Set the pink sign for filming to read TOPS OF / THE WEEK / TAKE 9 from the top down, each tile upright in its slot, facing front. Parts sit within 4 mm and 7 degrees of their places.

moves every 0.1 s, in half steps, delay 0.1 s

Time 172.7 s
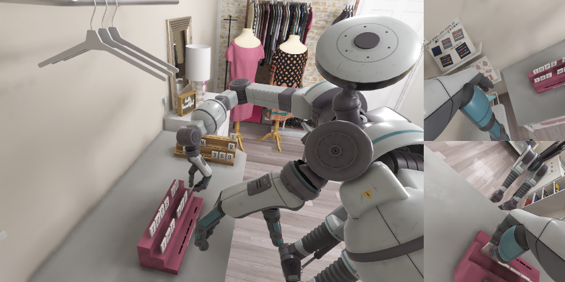C530 R489691474463592493591535477001t521547653i529567655m505568654e544605569 L521599331500600500600500498119t521514652i530370654m506370654e607606254

hold
hold
hold
R496498503498498490500
R493496505496496478500
R490496506494494472500
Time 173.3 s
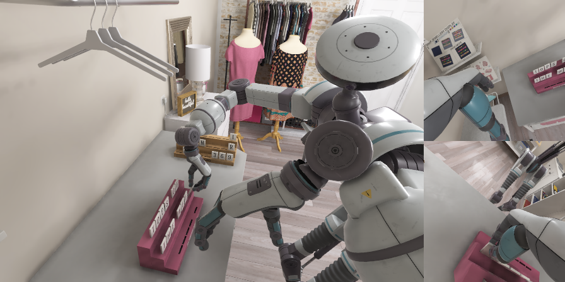C530 R489691474467594492593531478001t521547653i529567655m505568654e544605569 L521599331500600500600500498119t521514652i530370654m506370654e607606254

R490500506495494475500
R484502505498496474500
R479504501503496472500
R479510493511498474500
R481514485519498481500e445502440
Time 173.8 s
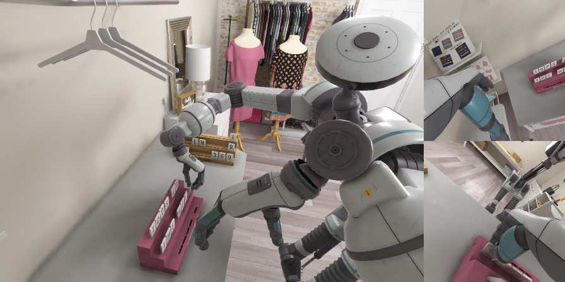C530 R486691475491599490598507482001t521547652i529568655m505568654e537608562 L521599331500600500600500498119t521514652i530370654m506370654e607606254

R485518485520500488500e456498450
R490518488516500495500
R496512495510500498500
hold
hold
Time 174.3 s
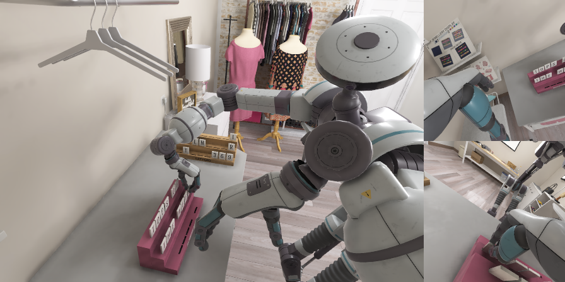C530 R484694473499600502598502482001t521547652i529568655m506568654e528608551 L521599331500600500600500498119t521514652i530370654m506370654e607606254

hold
R497506501t501509498i500492497m500496499
Rt500503499i500497499m500499499
R497508501t500499500i500501500m500501500
hold
Ri500501500m500501500
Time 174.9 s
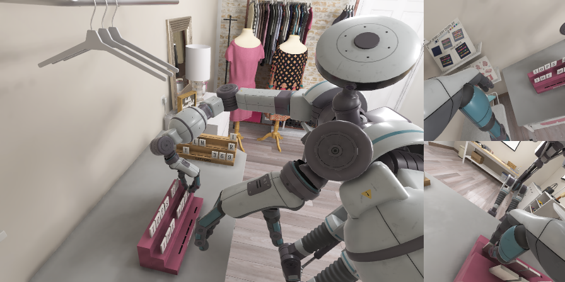C530 R483694473499600502598502482003t521545653i530568655m505568654e527608551 L521599331500600500600500498119t521514652i530370654m506370654e607606254

R500500500t500500499i500501500m500501500
R500496500t500497500i500503500m500504500
R500492500t500492500i500509499m500508500
R503478499t500491500i500510499m500509500
R503464504500502500500t500494500i500507500
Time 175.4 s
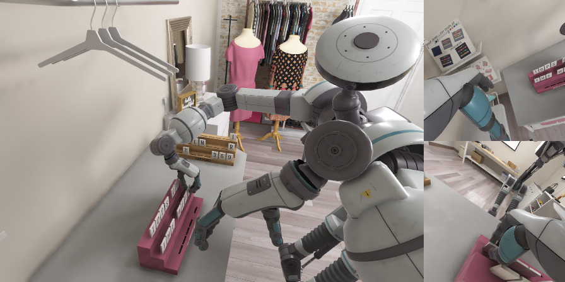C530 R483694473498600502598502482011t521542653i530573654m505573654e527608551 L521599331500600500600500498119t521514652i530370654m506370654e607606254

R500458527500512500500
R495464558499524502500e536478548
R489474591499538502500e557476568
R483484611501548503500e570480574
R482492626501554503500e577488573
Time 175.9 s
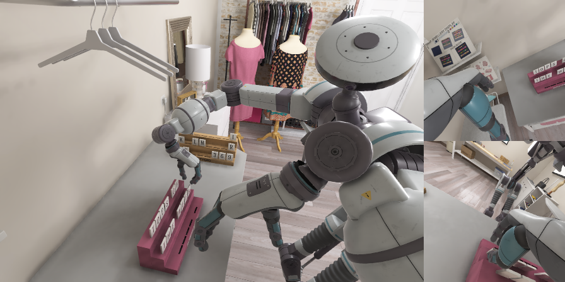C530 R482685484497600503594503467024t521535653i530580654m505579654e534603560 L521599331500600500600500498119t521514652i530370654m506370654e607606254

R482496630501556503500e582488572
R481498632503558504500e580490564
R481500632503558504500e577492556
R480498634503558504500e572492548
R480500634503556504500e568492542
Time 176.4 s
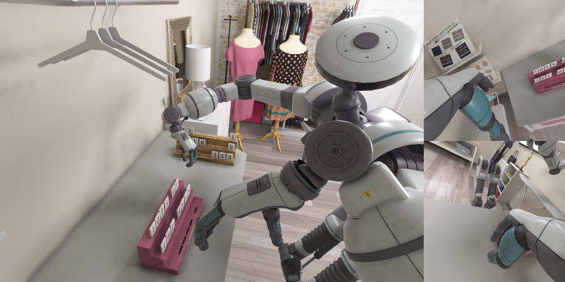C530 R477684520497600506562506422024t521535653i530580654m505579654e558600579 L521599331500600500600500498119t521514652i530370654m506370654e607607254

R481502632504556505500e560492536
R481502632505558503500e554492530
R481508632504558502500e546496524
R480512629504556502500e540500518
R482520621505552503500e527502514
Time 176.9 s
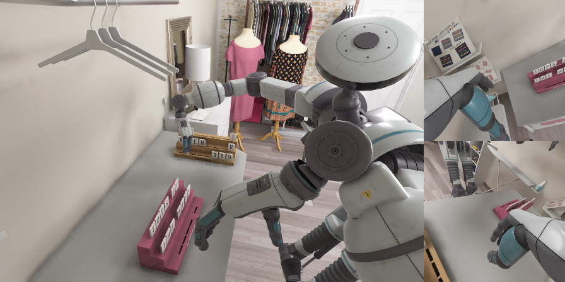C530 R472685551499600510520509403024t521535653i530580654m505579654e569599586 L521599331500600500600500498119t521514652i530370654m506370654e607607254

R483530608506546501500e519506507
R486538585504538502500e505510503
R489544560504528502500
R495546536504516502500
R497540514
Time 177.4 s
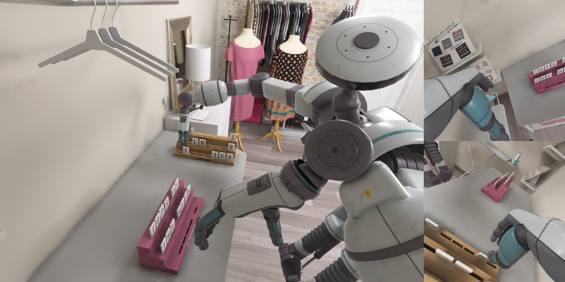C530 R469692577503599512482512402024t521535653i530580654m505579654e573601587 L521599331500600500600500498119t521514652i530370654m506370654e607606254

R499524502
hold
hold
R500500500500500500500
R500500500
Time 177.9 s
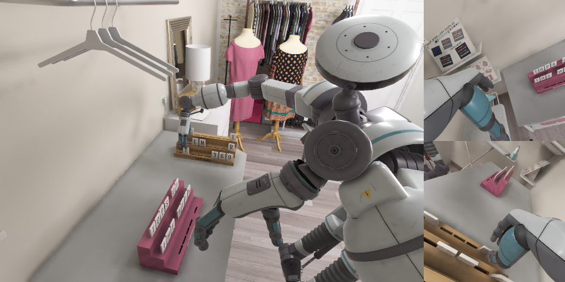C530 R468698579503599513480513403024t521535653i530580654m505579654e572603587 L521599331500600500600500498119t521514652i530370654m506370654e607606254

R500502500i500499500m500499500
R502512501t500504500i500495500m500496500
R503524504
R503532504i500495500m500496500
R500530504t500503500i500495500m500496500
